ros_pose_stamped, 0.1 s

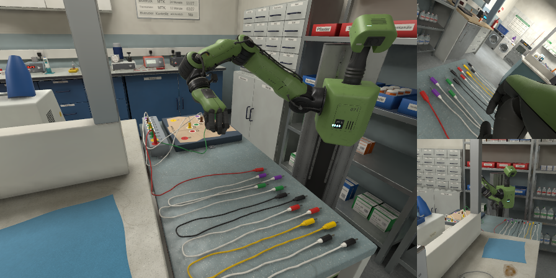R 525 -401 142, 13 9 -99, 57 81 14, 6, tips 17 32 106, 18 62 108, 6 44 74, -10 40 66. Base. Camera 1058 -207 411, -83 -34 -45, -38 93 1
pose: {position: {x: 0.5250, y: -0.4007, z: 0.1421}, orientation: {x: 0.305, y: 0.949, z: 0.061, w: 0.048}}
gripper: {position: 0.0060}
thumb: {thumb_x: 0.0175, thumb_y: 0.0321, thumb_z: 0.1063}
index: {index_x: 0.0182, index_y: 0.0622, index_z: 0.1076}
middle: {middle_x: 0.0058, middle_y: 0.0439, middle_z: 0.0739}
ring: {ring_x: -0.0097, ring_y: 0.0403, ring_z: 0.0664}
base: {forward: 0.0000, left: 0.0000, turn_left: 0.000}

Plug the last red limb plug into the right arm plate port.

pose: {position: {x: 0.5119, y: -0.3748, z: 0.1243}, orientation: {x: 0.332, y: 0.940, z: 0.079, w: -0.014}}
gripper: {position: 0.0058}
thumb: {thumb_x: 0.0174, thumb_y: 0.0322, thumb_z: 0.1063}
index: {index_x: 0.0180, index_y: 0.0621, index_z: 0.1076}
middle: {middle_x: 0.0057, middle_y: 0.0442, middle_z: 0.0740}
ring: {ring_x: -0.0098, ring_y: 0.0400, ring_z: 0.0664}
